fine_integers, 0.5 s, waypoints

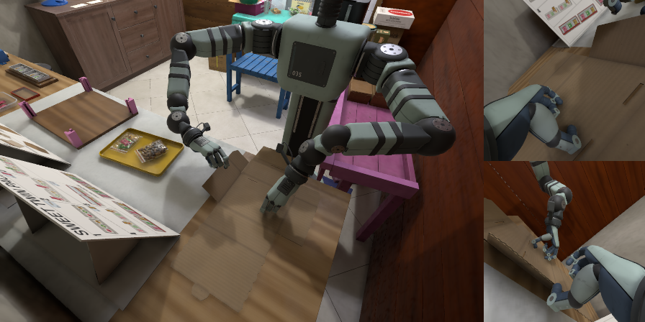R 538 -89 855, 15 59 -80, 17 78 60, 26, tips 13 14 90, 13 68 91, 5 36 63, -8 34 55. L 539 78 801, 0 -20 -98, -99 11 -2, 28, tips 11 -11 91, 13 -67 91, 5 -37 62, -8 -34 56. Base. Camera 911 186 1380, -60 -33 -73, -51 86 3
53843,-8933,85513,3251,28817,9666,2558,1310,1378,8955,1319,6752,9109,543,3639,6256,-835,3373,5544,53925,7830,80113,19942,-22384,2246,2807,1076,-1126,9058,1303,-6715,9102,525,-3670,6231,-830,-3369,5580,0,0,0

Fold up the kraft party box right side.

53758,-7479,85810,3274,28832,9846,2703,1498,1179,9004,1255,6748,9087,543,3640,6146,-836,3369,5469,53761,7797,79040,19945,-22384,2282,2996,1560,-1014,9060,1255,-6724,9099,526,-3666,6158,-830,-3444,5532,4,20,2
